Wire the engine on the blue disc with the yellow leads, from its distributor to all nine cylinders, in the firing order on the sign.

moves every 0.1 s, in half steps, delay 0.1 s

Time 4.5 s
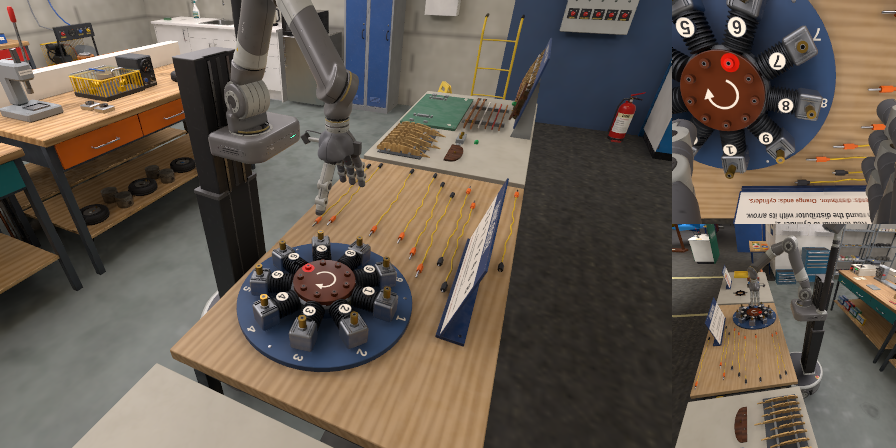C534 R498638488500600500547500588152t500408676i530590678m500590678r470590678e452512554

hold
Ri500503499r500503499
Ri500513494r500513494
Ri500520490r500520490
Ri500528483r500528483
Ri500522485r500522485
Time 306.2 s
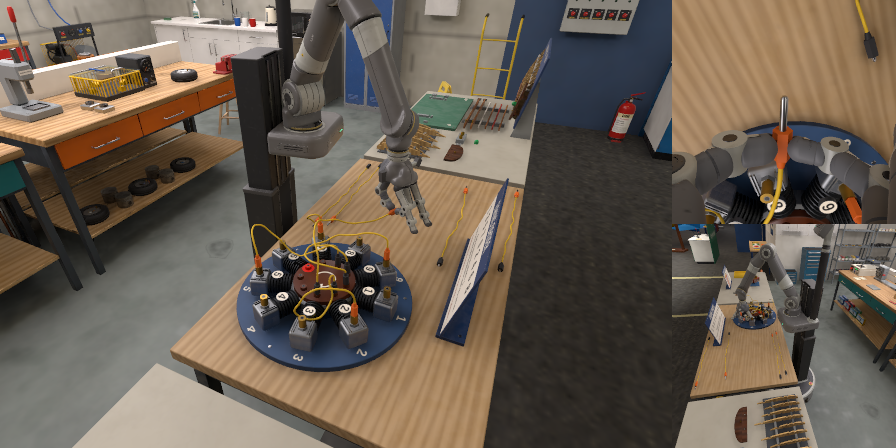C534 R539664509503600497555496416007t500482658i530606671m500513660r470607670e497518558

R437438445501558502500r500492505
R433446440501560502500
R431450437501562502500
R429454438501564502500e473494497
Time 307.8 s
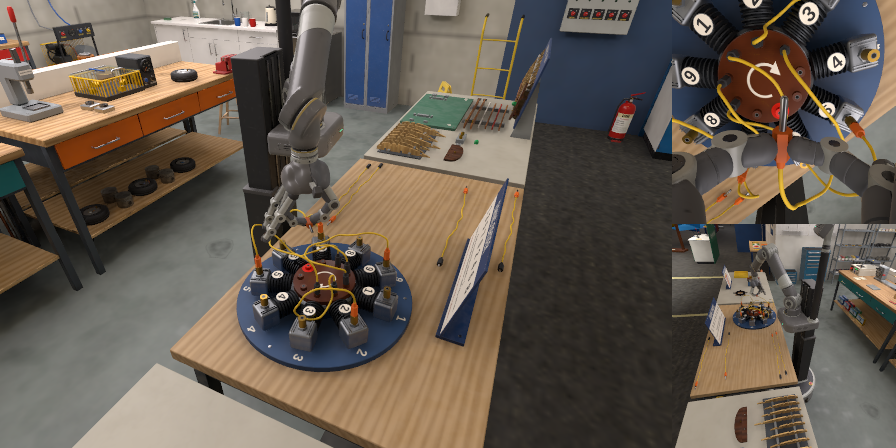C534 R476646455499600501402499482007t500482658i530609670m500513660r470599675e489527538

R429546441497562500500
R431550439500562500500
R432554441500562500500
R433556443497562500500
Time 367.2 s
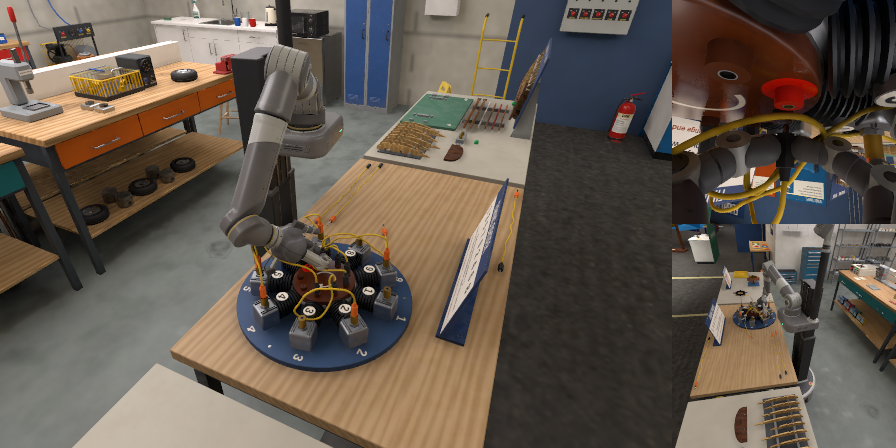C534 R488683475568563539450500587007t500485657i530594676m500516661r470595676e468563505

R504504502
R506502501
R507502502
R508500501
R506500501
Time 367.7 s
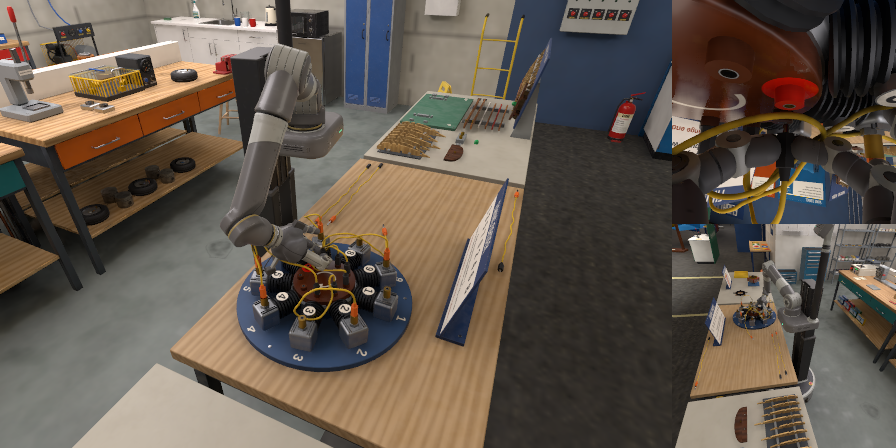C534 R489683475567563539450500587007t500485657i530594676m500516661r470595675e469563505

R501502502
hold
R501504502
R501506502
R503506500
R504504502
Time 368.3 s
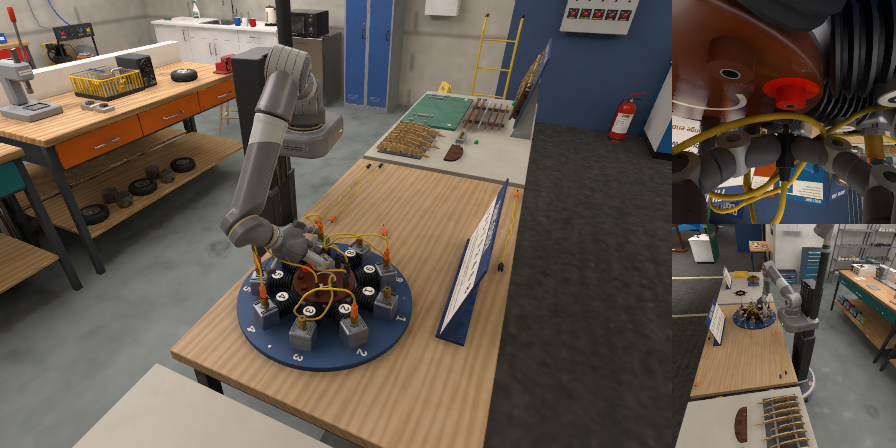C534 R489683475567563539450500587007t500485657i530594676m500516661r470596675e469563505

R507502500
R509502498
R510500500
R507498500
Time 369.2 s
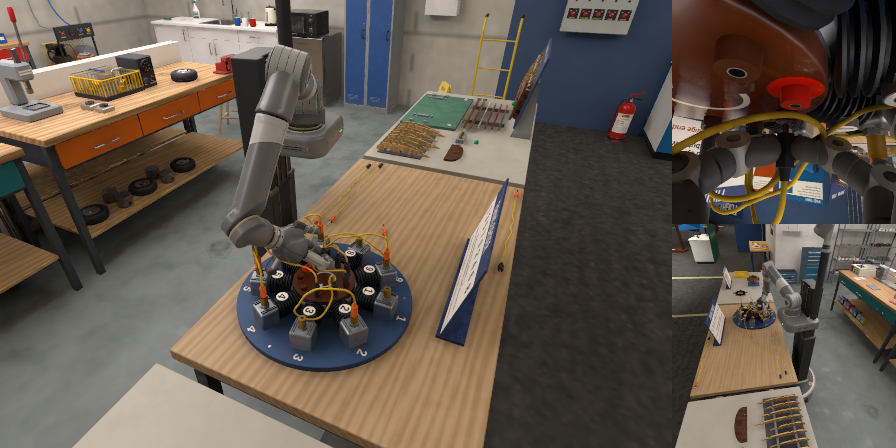C534 R489683475567563539450500587007t500485657i530594676m500516661r470597675e469564505

R503506500
R503504498
R502502496
hold
R502500496
R502500499
R500502500
hold
R501504502
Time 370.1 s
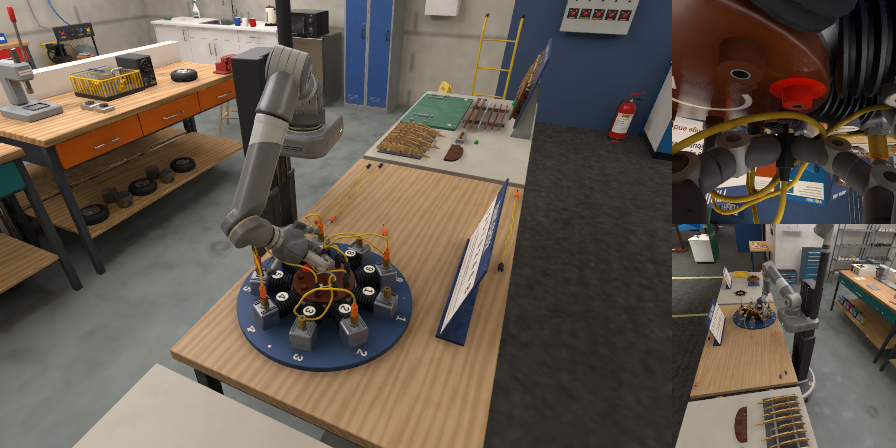C534 R489683474568563539450500587007t500485657i530594676m500516661r470597675e469564505

R500506500
R502506499
R502504499
R499502498
R496502498
R498500497
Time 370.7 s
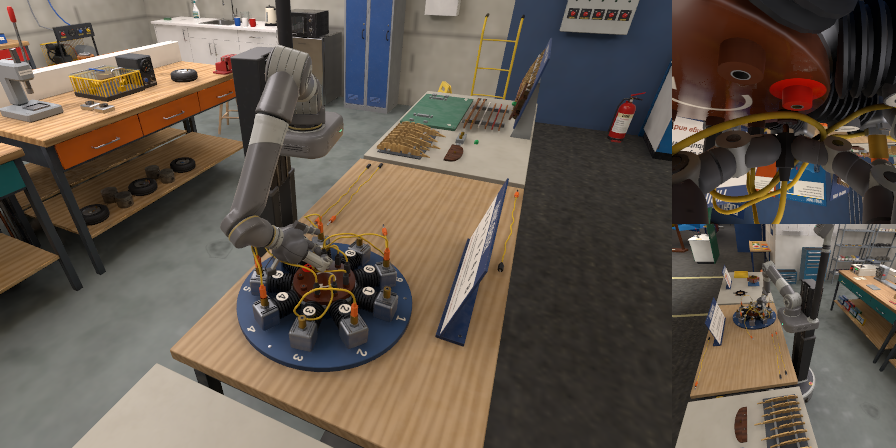C534 R489683474568563539450500587007t500485657i530594676m500516661r470597675e469564505

R496498498
R497500500
R498502501
R498504501
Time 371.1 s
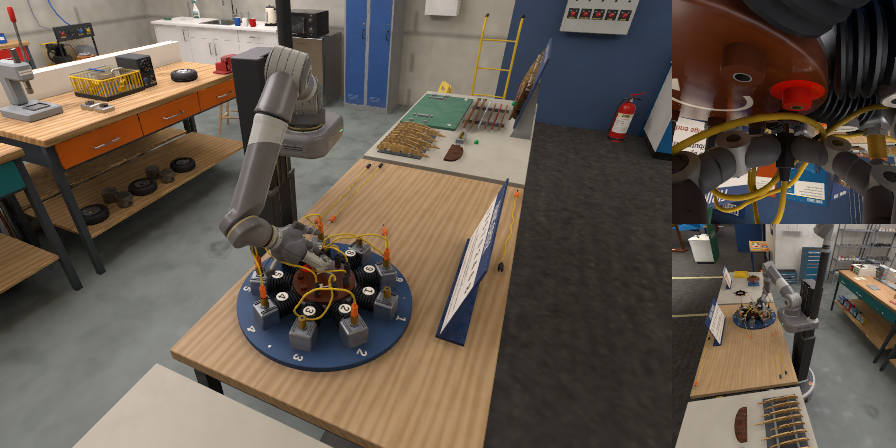C534 R488683474568563538451500587007t500485657i530594676m500516661r470595676e468564505

R500506500
hold
R503506500
R503508500
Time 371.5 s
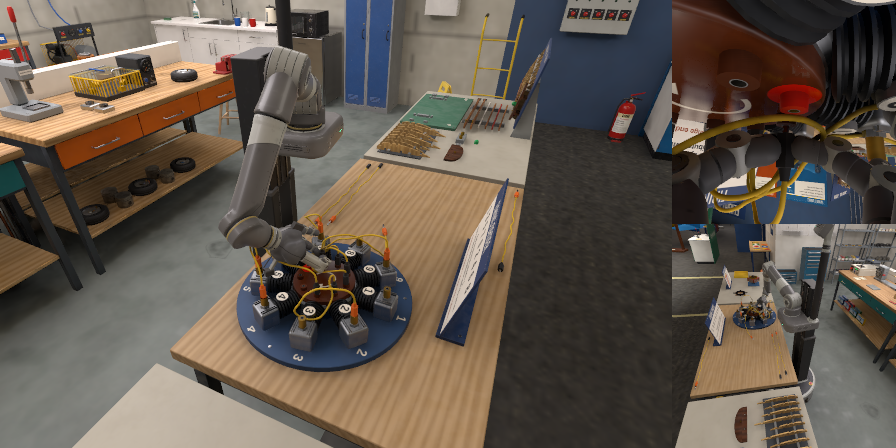C534 R488684474568563538451500587007t500485657i530594676m500516661r470595676e468564505

hold
R501508502
R501508502501504502500
R501506502500506503500
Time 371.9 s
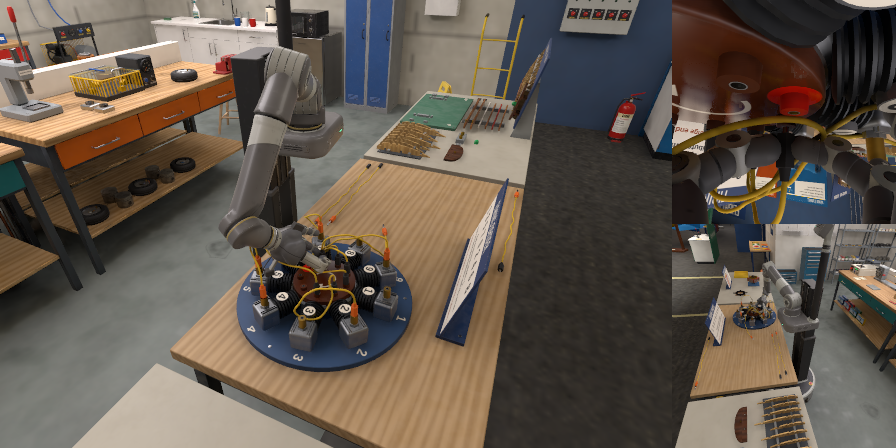C534 R488684474568563538451500587007t500485657i530594676m500516661r470595676e468564505

R501504502500504503500
R501504502500504503500
R501506502500506503500
hold
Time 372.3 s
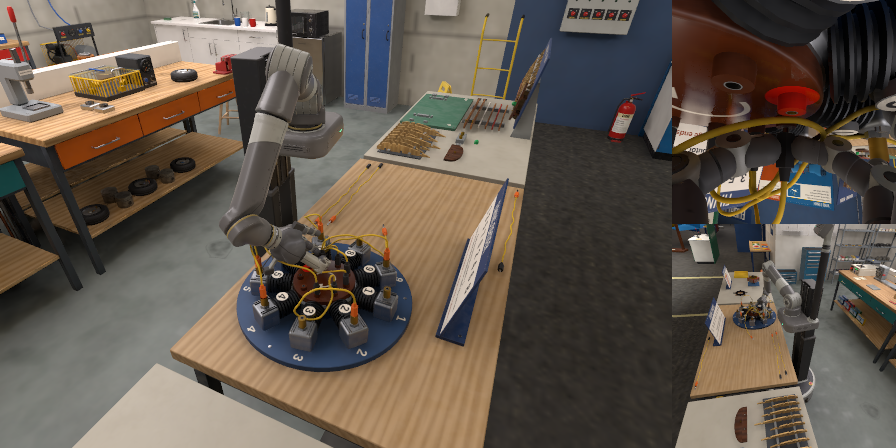C534 R488684474567565536454499589007t500485657i530594676m500516661r470594676e469563505

R502506503498502501500
R504504502
R502502503
R503500500
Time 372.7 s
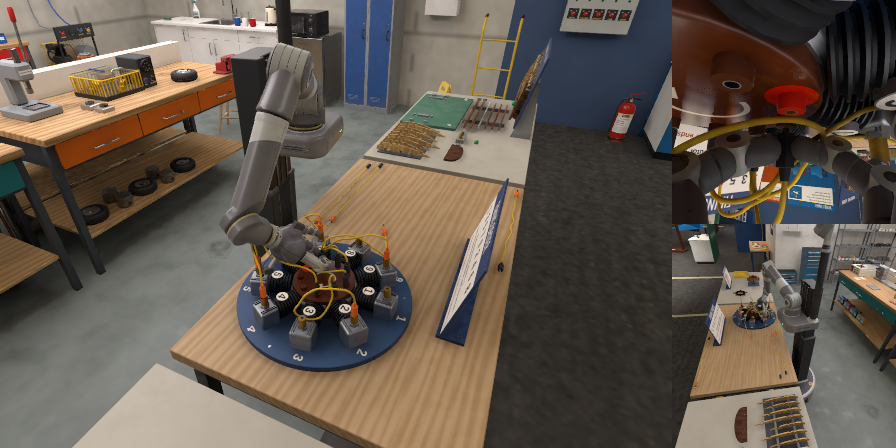C534 R488684474567565536454499589007t500485657i530594676m500516661r470594676e470563505

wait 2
R501502502
R501504502
R501506502
R500506500
hold
R500502500
R498502501
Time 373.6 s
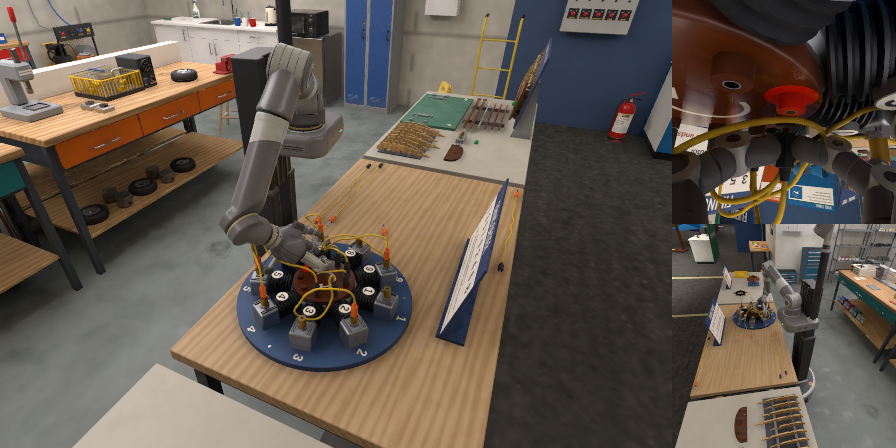C534 R488684474567565535454499589007t500485657i530594676m500516661r470594676e470563505

hold
R500500503
R499500506
R501498504
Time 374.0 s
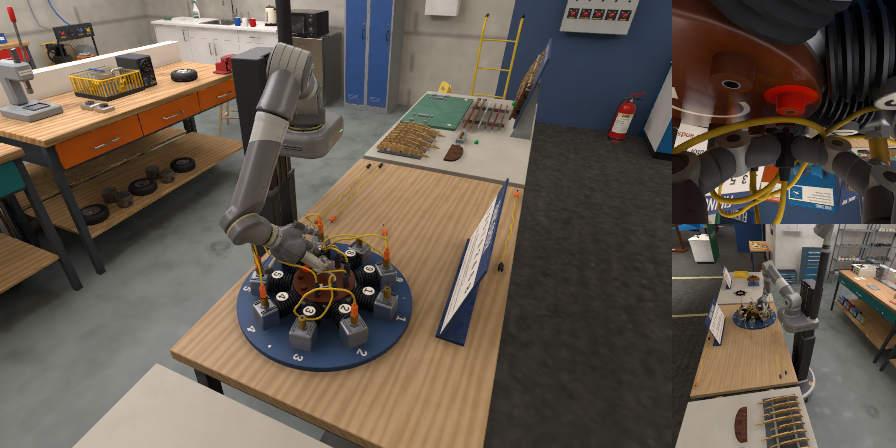C534 R488684474567565535454499589007t500485658i530594676m500516661r470593676e470563506

R501496502500502500500
R501498502
R500502500
R500506500
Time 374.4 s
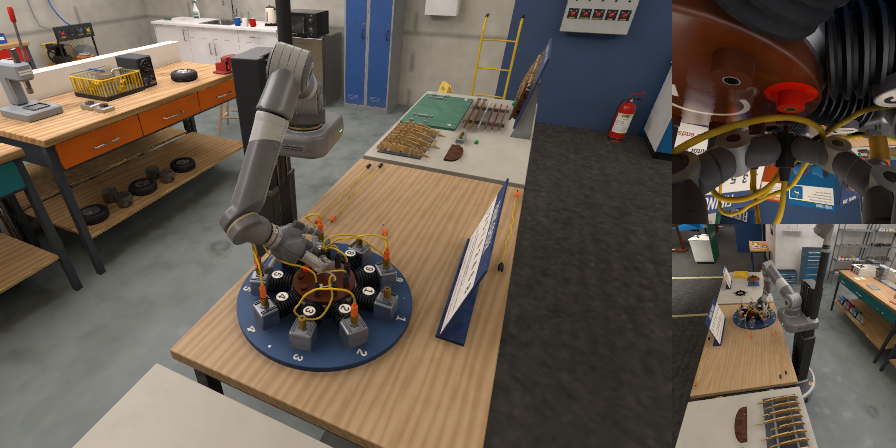C534 R488684474568565535455499589007t500485658i530594676m500516661r470593676e470563506

R500508500
R501508502
R503504500
R506504501
R504502502
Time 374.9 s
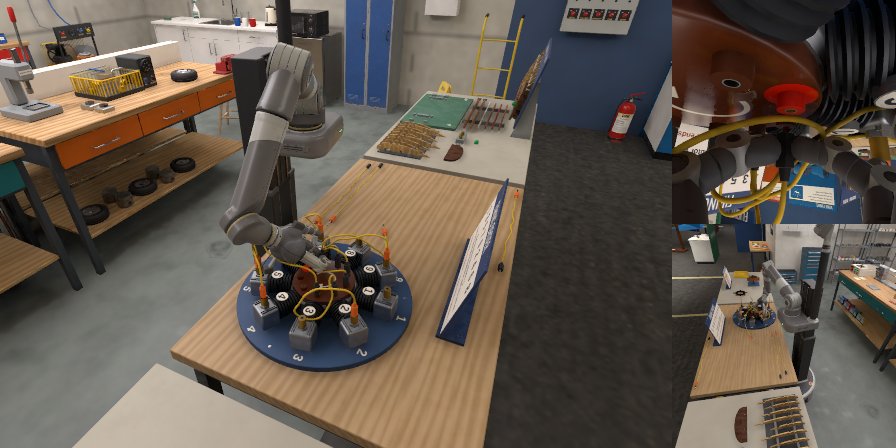C534 R488684474567565535455498589007t500485657i530594676m500516661r470593676e470563505

R504500499
hold
R504502499
R504504499
R502506499
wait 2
R502502496
R504502495
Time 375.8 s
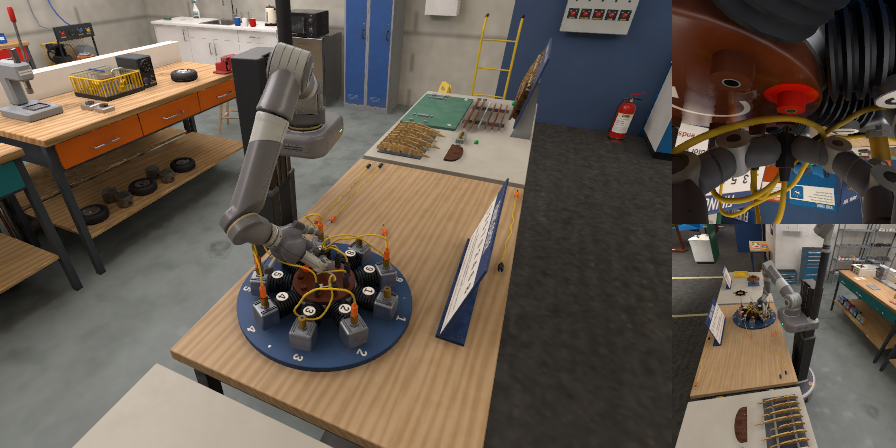C534 R488684474567565535455498589007t500485657i530594676m500516661r470593676e470563505

R504500495
R499498496
R499500498
R499504498
hold
R499506498
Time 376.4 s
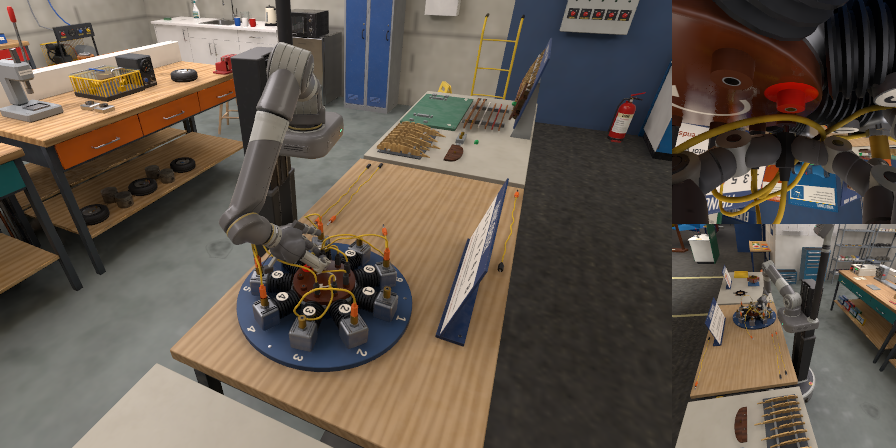C534 R488684474568565535455498589007t500485657i530594676m500516661r470594676e470563505

hold
R499504498
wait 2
R499502498497496502500
R499502498495494506500
R500502497494492509500
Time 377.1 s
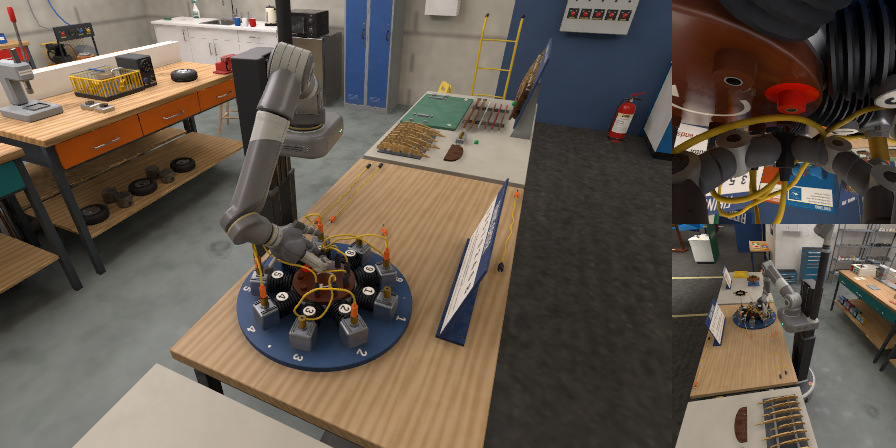C534 R488684474565567536453499588007t500485658i530594676m500516661r470594676e471562506

R500504497494488512500
R499504498494488512500
R499504498494492509500
hold
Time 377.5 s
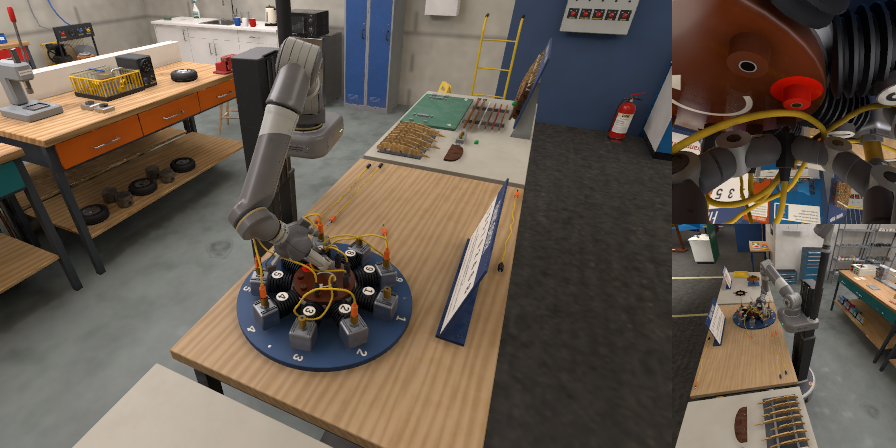C534 R488684474558573537447499585007t500485657i530594676m500516661r470594676e476559507

R498504497498498501500
hold
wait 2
R496510498
R496514498
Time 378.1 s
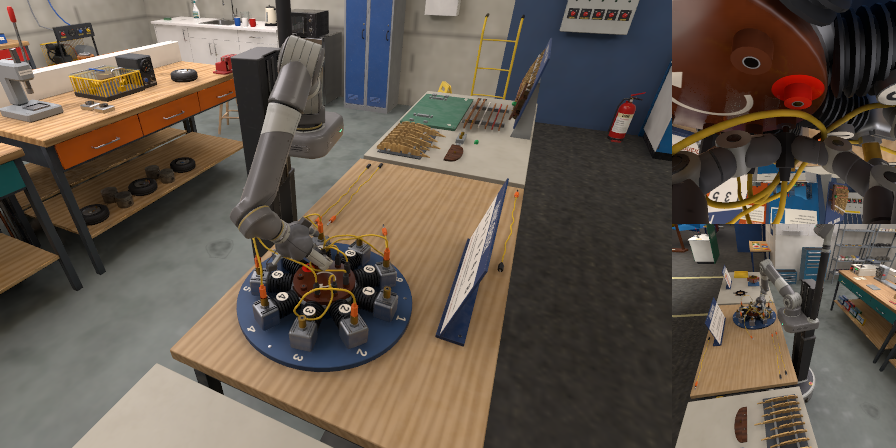C534 R488684474557573537447499584007t500485657i530594676m500516661r470594676e476559507

R498518497
R498520497
R499524498
R499526498
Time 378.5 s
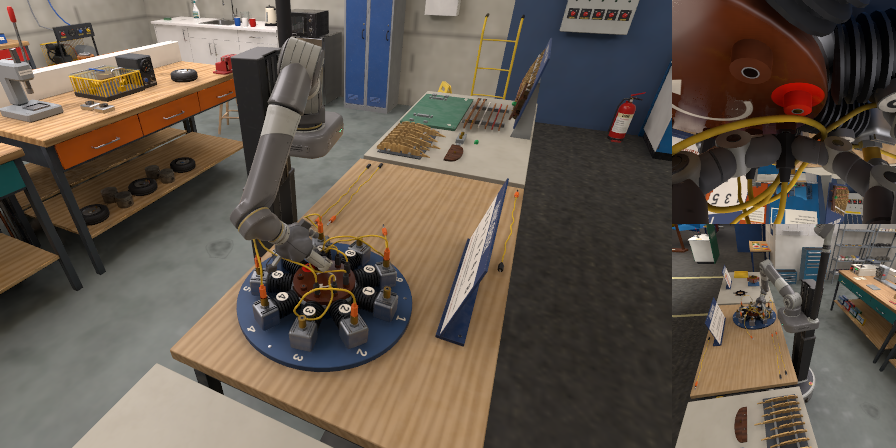C534 R488686474557573537447499585008t500485657i530594676m500516661r470594676e476561507

R499524498
R499528498
R499534498m500460469
R500502497
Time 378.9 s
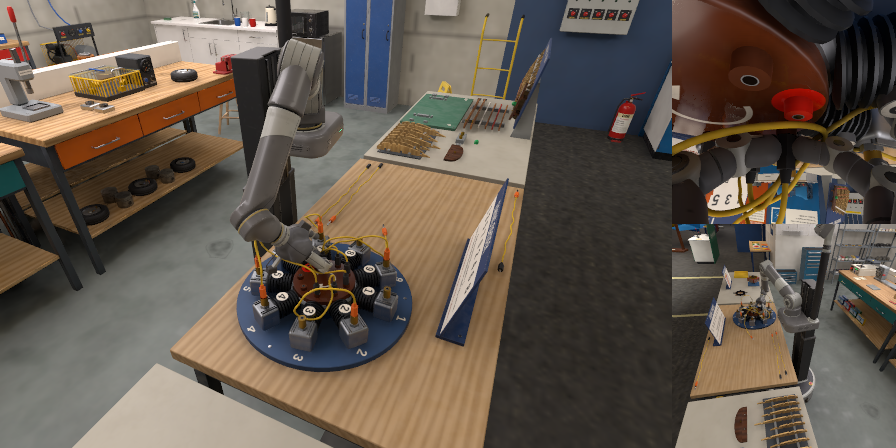C534 R488686474558573537447499585008t500486656i530594676m500517660r470594676e476561506

hold
R500504497
hold
hold
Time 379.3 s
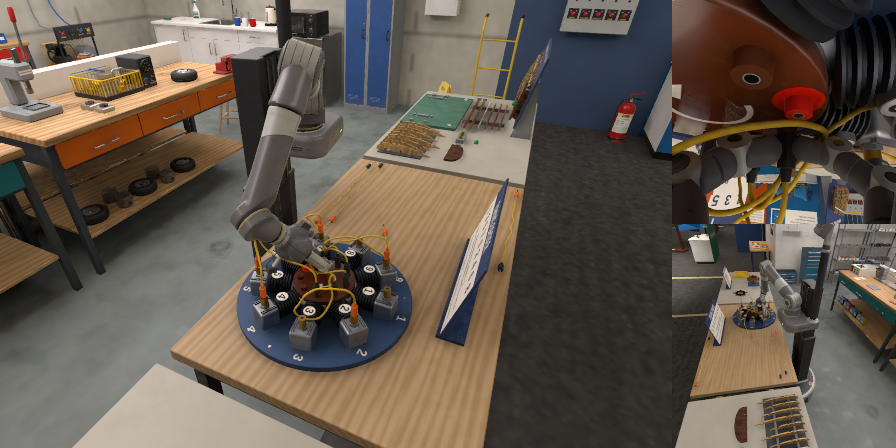C534 R488686474557573537447499585007t500486657i530594676m500517661r470594676e476561507

hold
R500500500500500500500
hold
hold
hold
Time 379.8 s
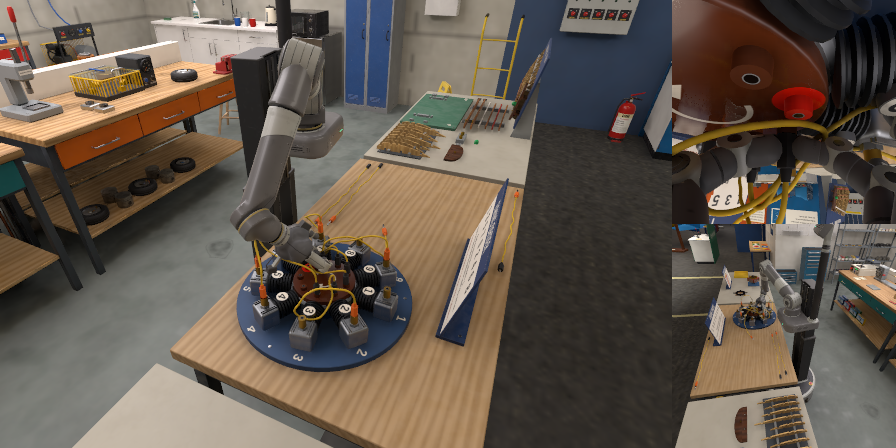C534 R488686474557573537447499585007t500486657i530594676m500517661r470594676e476561507

Rt500522485i500501499m500461470r500502500
Rt500510498i500511495m500475489r500510495
Rt500485512i500517491m500506508r500522488
R502502499t500469515i500523487m500527514r500519489
Rt500466513i500520487m500532513r500516489
R500504500t500470505i500516488m500532508r500510492
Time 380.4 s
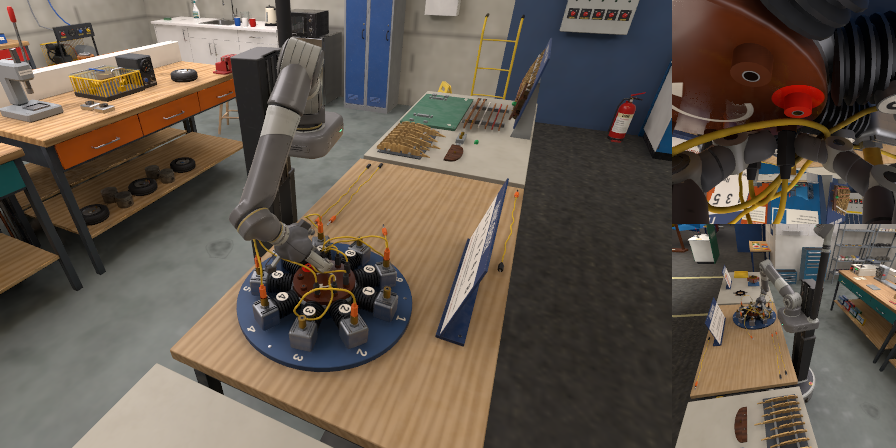C534 R489686474557573537447499585035t500469669i530611668m500528671r470614666e476561507

Rt500479500i500512489m500528504r500509492
Rt500487498i500514488m500529504
Rt500495496i500513488m500528503
Rt500500495i500514486m500526501
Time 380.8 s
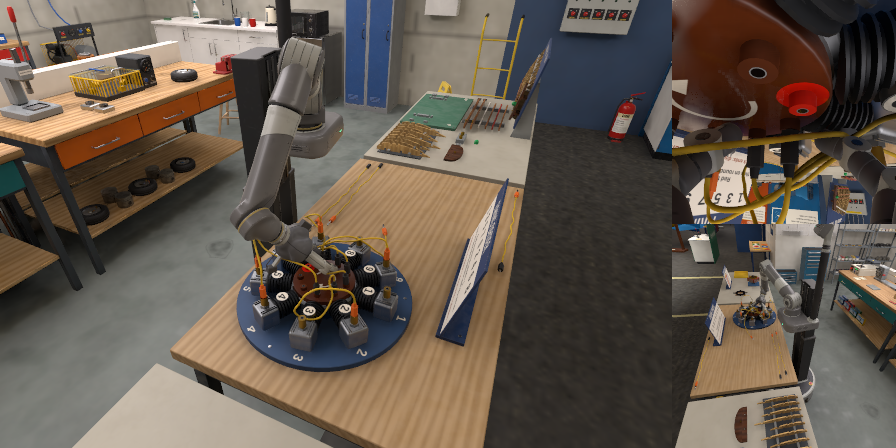C534 R489685473557573537447499585068t500448672i530621660m500540675r470624658e476560507

R495506504t500502497i500512487m500525501
R490496500t500501499i500511488m500524501
R481476491494500502500i500508490
R472442479476502508500t500499501i500503496
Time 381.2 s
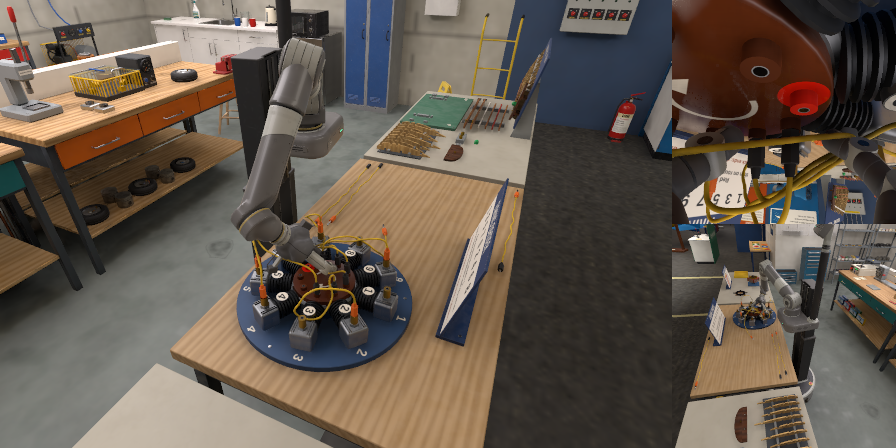C534 R488684473556574538446499584070t500454669i530631651m500547676r470625657e477559508

R474414467459504512500t500499502i500497503m500517499
R497402455452504513500t500499503i500496504m500512500
R523402443453504510500t500518497i500495505m500472499r500496503
R543408436457506509500t500532490i500493506m500442488r500494505
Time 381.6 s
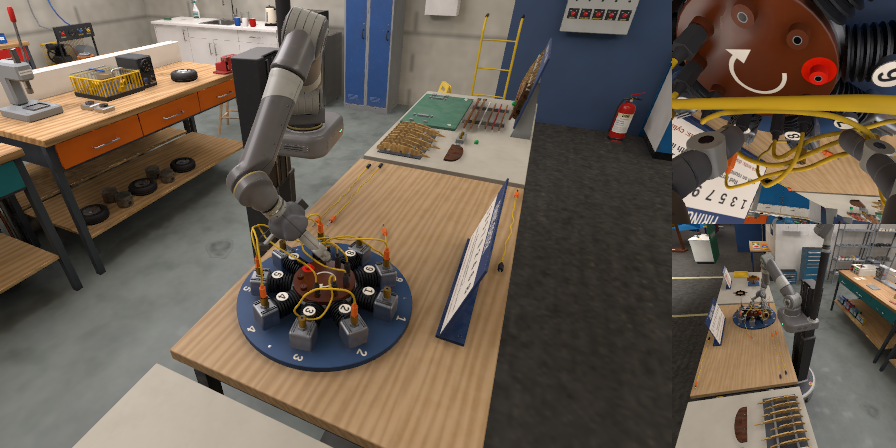C534 R486666464551585512447520583087t500453671i530625657m500563677r470625657e481537524

R547412436460508507500t500498502i500501499m500497501r500501500
R548410437462510506500t500487505m500511502
R545408440466510505500m500520502
R539404442472508503500
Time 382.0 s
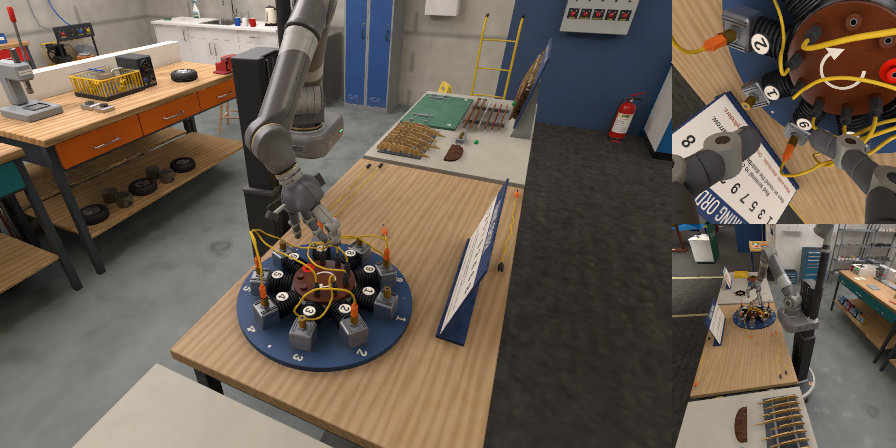C534 R496646449546587483451541577062t500459671i530624658m500544678r470624657e486526539

R530400443480506503500t500501495m500495491
R520394450488504501500t500509489m500489484
R515390459t500511486m500489486e493488520
R511392474500492500500t500509490m500490492
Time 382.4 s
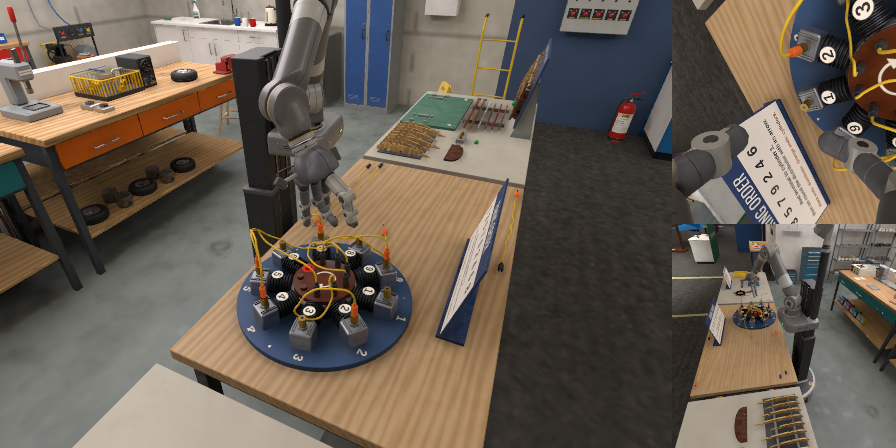C534 R502623437543585470453549573052t500460666i530625657m500536665r470625657e486521546

R510406497501478502500t500505494m500490498
R515444531504454505500t500503498m500494500
R522478556504432509500t500502500m500495500
R522494563504424509500t500504502m500496500
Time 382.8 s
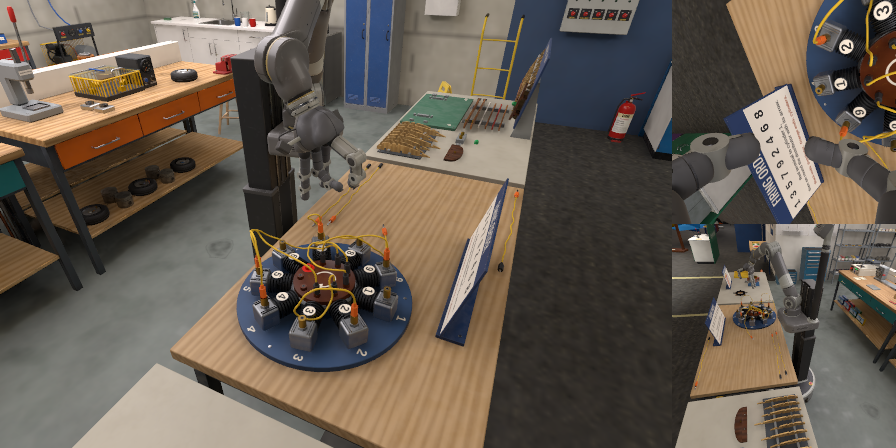C534 R505606440546587483435546560034t500468656i530625657m500526660r470625657e484521546

R523498565504424509500t500504501m500498499
R524502567503424510500t500510497i500497503m500488494r500498502
R525504568500424510500t500504500i500500499m500499500r500500499
R527506567500424510500t500506497i500498502m500489495r500498501
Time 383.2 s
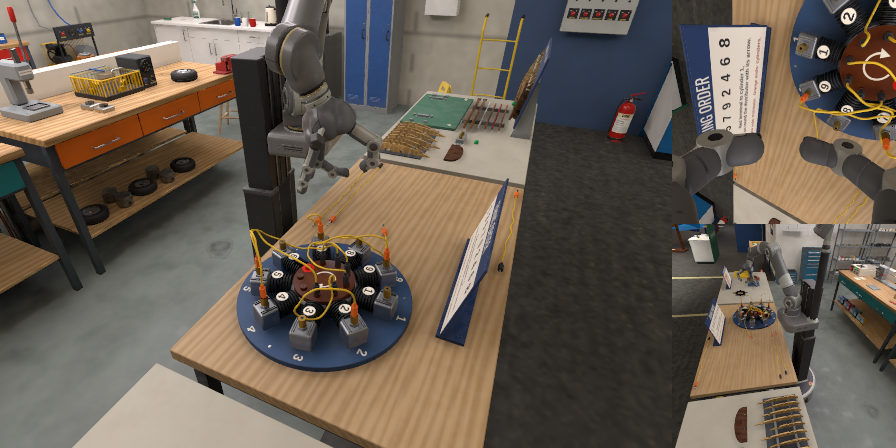C534 R510605455541591509409539514021t500475657i530624658m500519658r470624658e484521545

R526510565498424511500t500500502i500500499m500505503r500500499
R526516565497424510500t500499501i500504496
R525522568496424508500i500504496r500503497
R524528567493424508500i500503497r500503497
